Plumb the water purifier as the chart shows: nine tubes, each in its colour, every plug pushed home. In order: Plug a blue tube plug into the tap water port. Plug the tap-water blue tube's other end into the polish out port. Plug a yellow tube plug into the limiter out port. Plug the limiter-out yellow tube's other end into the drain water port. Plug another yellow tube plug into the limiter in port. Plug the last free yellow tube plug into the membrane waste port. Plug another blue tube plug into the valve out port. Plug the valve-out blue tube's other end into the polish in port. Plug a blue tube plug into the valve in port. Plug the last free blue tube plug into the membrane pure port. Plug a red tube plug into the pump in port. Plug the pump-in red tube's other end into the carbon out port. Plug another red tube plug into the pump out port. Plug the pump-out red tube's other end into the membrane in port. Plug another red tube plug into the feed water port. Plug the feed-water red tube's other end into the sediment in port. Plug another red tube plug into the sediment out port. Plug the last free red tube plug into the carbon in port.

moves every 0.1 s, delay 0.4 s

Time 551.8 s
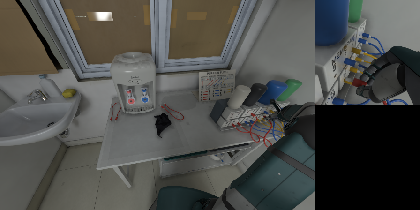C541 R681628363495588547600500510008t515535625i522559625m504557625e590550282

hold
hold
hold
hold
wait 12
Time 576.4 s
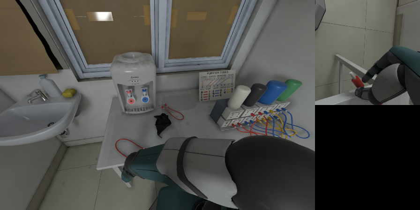C541 R469656302507576564436553444008t516531624i516563626m506546562e533534259

R495484496m500501504
R492476499497503497500m500500502
R491472505492509492500m500500502
R492479514489516487500m500500502
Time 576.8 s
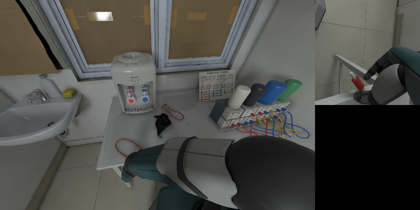C541 R469656302507576564436553444016t515525624i515569625m506543570e533534259

R496491522487523484500
R499499527486527482500
R501501528487527481500
R501501524490523484500
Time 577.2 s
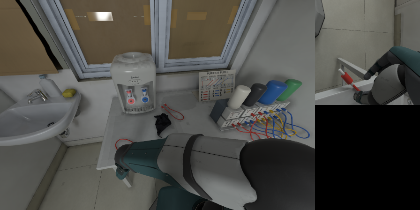C541 R466646302518580557436553445016t515525624i515569625m507543573e536534257

R501501518492519487500
R501500510495511492500
R500500504498504497500
hold
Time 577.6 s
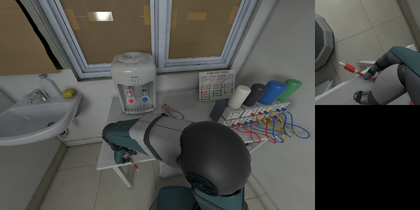C541 R467645312555579527432562460016t515525624i515569625m507543574e521539269

hold
hold
Rt500498501i500502501m500500503
R500500499500500500500t500489502i500513502m499501514
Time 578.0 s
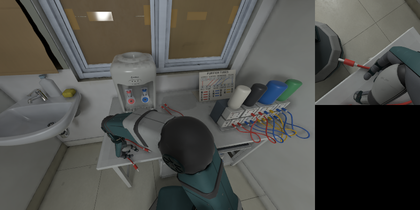C541 R468645316566574514434566465016t515525624i515569625m507543574e514544276

Rt500476501i503524501m498517537
R500500500t500469498i503529498m496548546
Rt500474497i505523497m498558534
Ri504513498m500539513
Rm501521501
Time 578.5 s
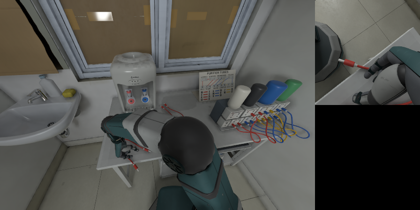C541 R468645315566574515434566465027t515518626i515578627m506543584e514544276

Rm501509500
Rm500506500
Rt500502501i500498501m500499500
R499500498t500511501i500488500m500489499
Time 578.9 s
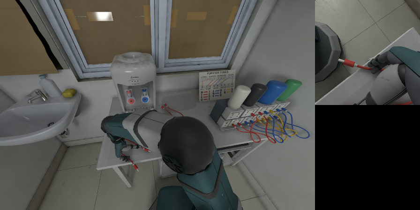C541 R468645315566574515434566465096t515489623i520605624m504599626e514544276

R498500496t500511501i500489500
R497500494500499500500t500512501i500490500m500489500
R497499492t500508501i500489500m500488500
R496499491500499500500t500504499i500488500m500488500
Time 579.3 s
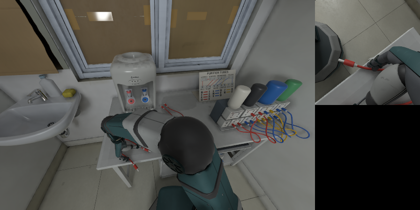C541 R468645315566574515434566465096t515489623i521602625m504604626e514544276

R496500490500499500500t500503498i500490500m500488500
R497502490500499500500t500507499i500488500m500488500
R498503490500498500500t500510500i500489500m500488500
R499503491t500511500i501494500m500495500
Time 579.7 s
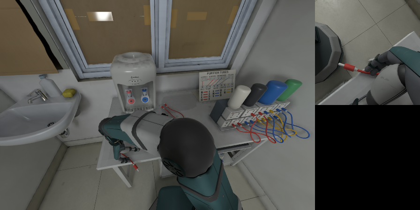C541 R466645312566574515434566465068t515503626i521585626m504588625e514544275

R499504491500499500500t500511500i501497500m500495500
R500505491500498500500t500511500
R500505492t500503499i500495499
R501506492500499500500t500501500i500499500
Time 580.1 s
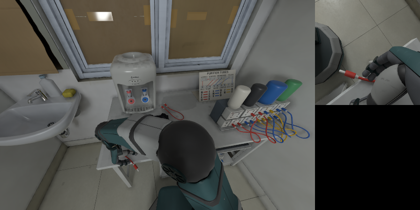C541 R465646308566573517435567463046t515511625i521571626m504573625e513544273

R501507492500498500500t500505499i499497499m500498499
R502509492t501515497i499492498m500495498
R504511493t500501500i500501500m499500500
R506514497t500498501m500502501
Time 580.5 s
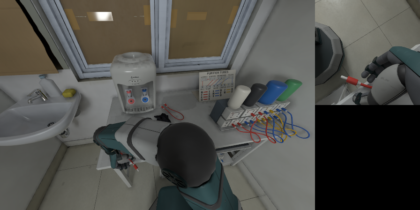C541 R465648304565573519436567462033t515521624i521568625m504570625e513543271

R507516504500502500500
R507515507500503500500
R506512507i500501500
R504507505500501501500
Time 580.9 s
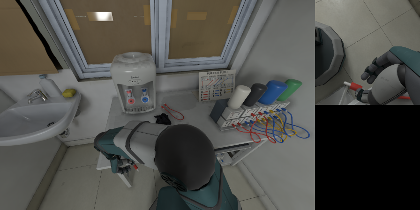C541 R466652301565573520437567461024t515528623i521565625m504568624e512543271

hold
R501500500500501500500
hold
hold
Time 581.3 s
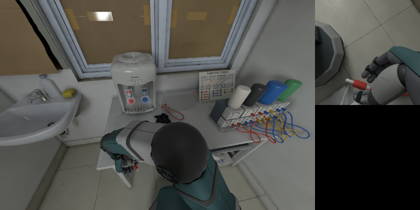C541 R468658303566573518436567463030t515525624i521569625m504569625e510545273

R500500500
R500501501t500503500i500499500m500498500
Rt500505500i500496500m500495500
Rt500505500
Rt500505500i500496500m500495500
Rt500504500i500496500m500495500
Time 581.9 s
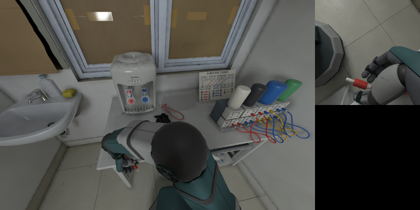C541 R469658304566573517435567464030t515525624i521569625m504569625e511545273

Rt500504500i500496500m500495500
Rt500504500i500496500m500495500
Rt500504500i500496500m500495500
Rt500502500i500495500m500495500
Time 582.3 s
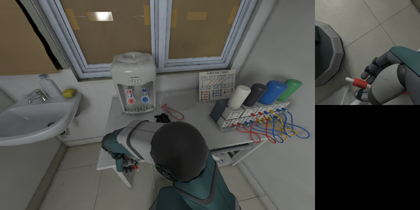C541 R469659304566573517435567464020t515530624i521565625m504564625e510545274

Rt500499500i500501500m500497500
Rt500505498i500498499m500499499
Rt501510497i500496498m500499498
hold
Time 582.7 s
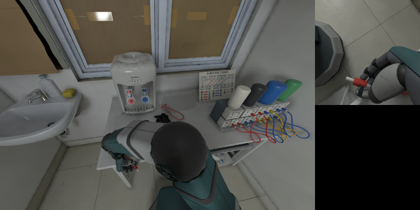C541 R469659304566573517435567464011t515534625i521561625m504558626e510545274

Ri499495499m500498499
hold
Rt500507498
Ri500494498
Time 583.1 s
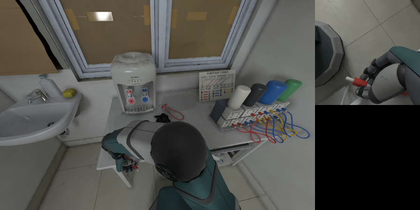C541 R469659304566573517435567464010t515534624i521560625m504557625e510545274

hold
hold
hold
R501487497500499500500t501509498i499494498m500497499
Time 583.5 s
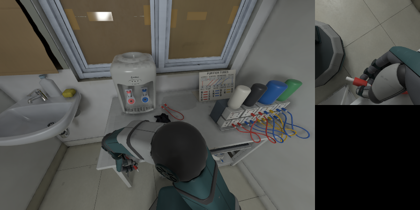C541 R469659304566573517435567464009t515535624i521560626m504557625e510545274

R502472494t501514496i499491497m500495498
R502456492t502515495i499490496
R500446492t502516495m500494498
R498442494500503499500
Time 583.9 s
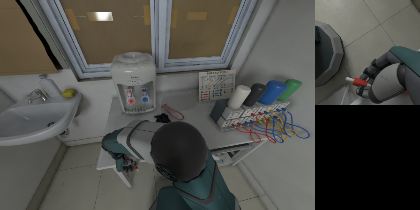C541 R469659304566573517435567464009t515535624i521560625m504557625e510545274

R497440496500505499500
R496440498500506498500
R496440498501507498500
R496441499501508499500
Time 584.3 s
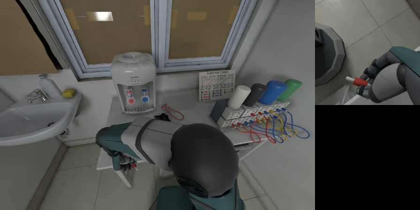C541 R469645301565573518435567463008t515536624i521560625m504557625e519540268

R497440499501508500500
R497441498502508501500
R498440498503508502500
R499440497503508504500
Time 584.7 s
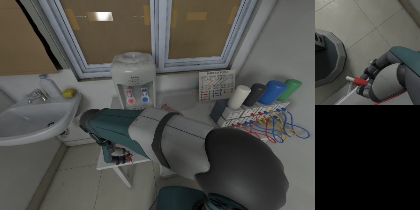C541 R468619300567572514434568468007t515536624i521560625m503556625e526536263

R500440497503508505500
R505441495503509505500
R511446493503511504500
R527465488500516499500
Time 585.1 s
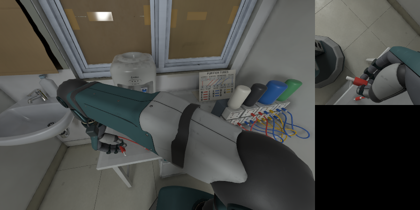C541 R467590299567574508429567479007t515537624i521560625m503556626e529535261

R541489484497520492500
R547511486495521488500
R548526491494522486500
R549533498493526484500
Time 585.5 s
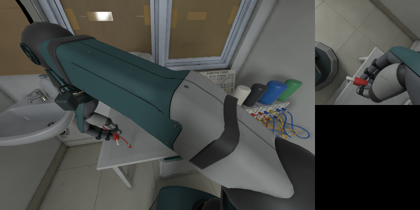C541 R469566296562578503422563493007t515537624i521560625m503556626e533534259

R549534504493529484500
R547532509493531485500
R546531512493533486500
R545528513494534487500
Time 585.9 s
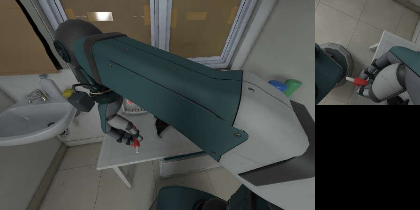C541 R486566291569570482431571509007t515537624i521560625m503556626e544532254

R546524513495535489500
R547518513496535491500
R547513513498535493500
R548507513500536494500
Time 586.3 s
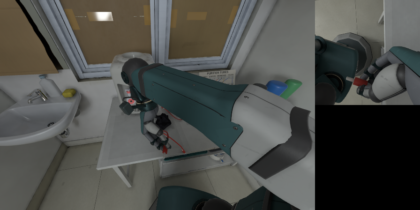C541 R510580293564548440460588527007t515537624i521560625m503556626e548532251

R549502511502536495500
R549499511503536495500
R547498510503535494500
R543497509503535493500
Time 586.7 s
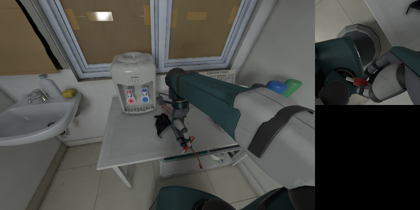C542 R530588298529536411489593534007t515537624i521560625m503556626e549532251

R541496508502535491500
R539496507501535490500
R537497506501535490500
R536498505501534489500
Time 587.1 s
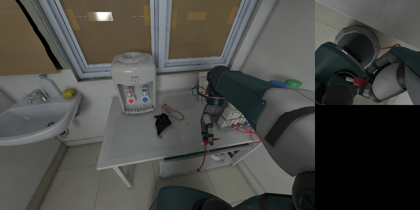C541 R551588302480538410515592536007t515537624i521560625m503556626e549532250

R538498505501534489500
R542500507503534488500
R546504508505533487500
R549509509510529485500
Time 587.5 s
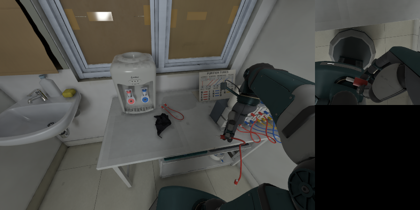C542 R568586305443545431543588522007t515537624i521560625m503556626e550532251

R551514511513524483500
R549519515515520481500
R546525519517518480500
R541531522518516480500
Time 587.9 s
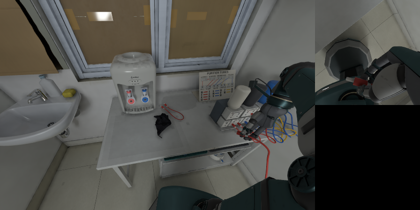C541 R587586308425558468562578498007t515537624i521560625m503556626e552532253

R538535524518514481500
R533541525517511483500
R527546523514507486500
R518549521511503490500
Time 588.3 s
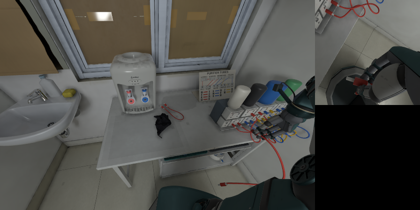C541 R609595315439579505578562490007t515537624i521560625m503556626e551532252

R511551521508501493500
R505552521505499495500
R501551521504496496500
R499546525502495497500
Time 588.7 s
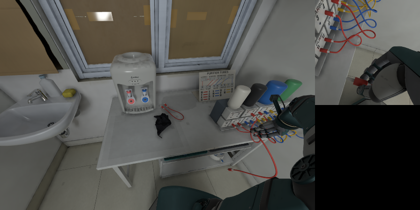C541 R623612327461586532589544489007t515537624i521560625m503556626e552532253

R498540529502495498500
R499531529501495499500
R501522525500496500500
R501515520500497500500
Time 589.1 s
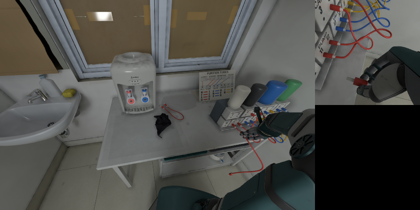C541 R626633336466586538592538494007t515537624i521560625m503556626e561534261

R501510515
R500505508501499499500
hold
hold
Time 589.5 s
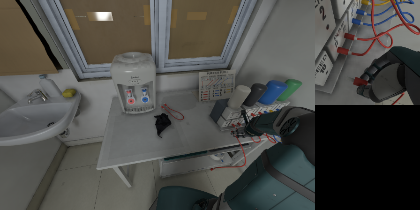C541 R626647347465586537593538501007t515537624i521560625m503556626e570538273

hold
hold
hold
hold
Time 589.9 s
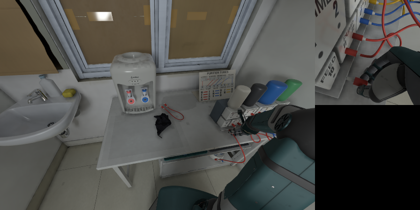C541 R626650352464586537593537504007t515537624i521560625m503556626e572540276

hold
hold
hold
hold
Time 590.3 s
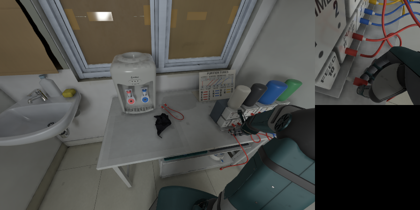C541 R626650352464586537593537504007t515537624i521560625m503556626e572540276

hold
hold
hold
hold
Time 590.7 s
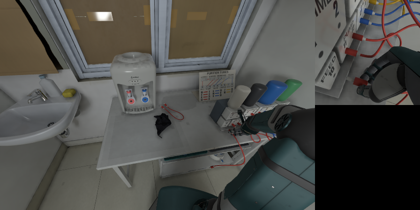C541 R626650352464586537593537504007t515537624i521560625m503556626e572540276

hold
hold
hold
hold
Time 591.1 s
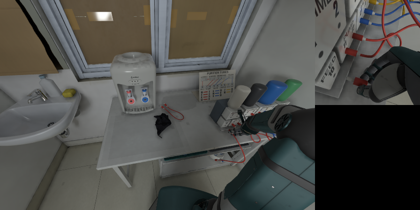C541 R626650352464586537593537504007t515537624i521560625m503556626e572540276

hold
hold
hold
hold
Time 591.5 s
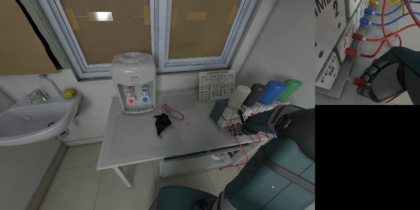C541 R626650352464586537593537504007t515537624i521560625m503556626e572540276

hold
hold
hold
R500500503498500502500
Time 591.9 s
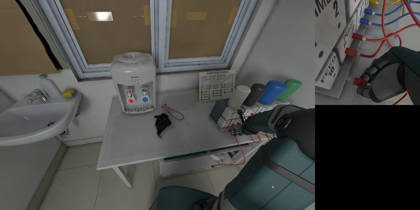C541 R626650352464586537593537504007t515537624i521560625m503556626e572540276

R499500506496499504500
R499500508495499504500
R498500508496499504500
R498500508496500504500
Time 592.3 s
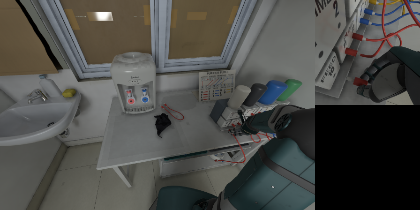C541 R626650352464586537593537504007t515537624i521560625m503556626e572540276

R499500508496500504500
R500500506
R500500505499499501500
R499500505500499500500
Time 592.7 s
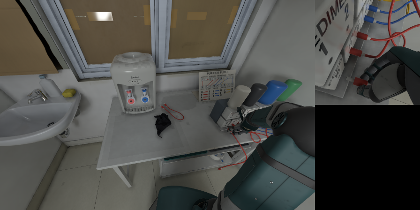C541 R625650354460586532591542502007t515537624i521560625m503556626e574541279

R499500505500499500500
hold
hold
hold
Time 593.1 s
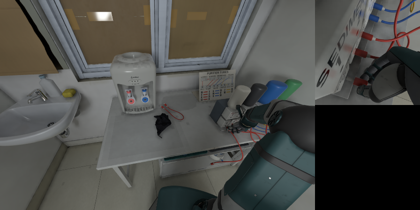C541 R625650357456585528589546501007t515537624i521560625m503556626e575543282

hold
hold
hold
hold
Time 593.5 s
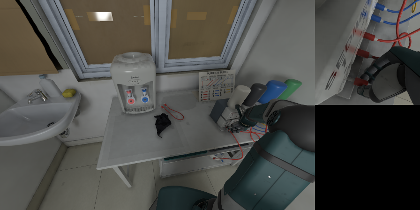C541 R624650358456585527589546501007t514537624i521560625m503556626e575543283

hold
hold
hold
hold
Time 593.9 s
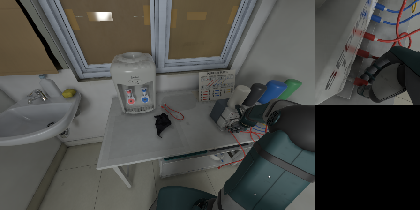C541 R624650358456585527589546501007t514537624i521561625m503556626e575543283

hold
hold
hold
hold
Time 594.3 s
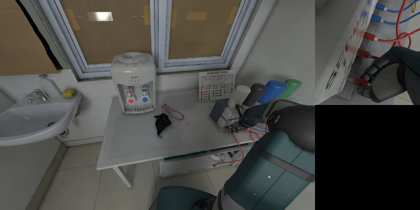C541 R624650358456585527589546501007t514537624i521561625m503556626e575543283

hold
hold
hold
hold
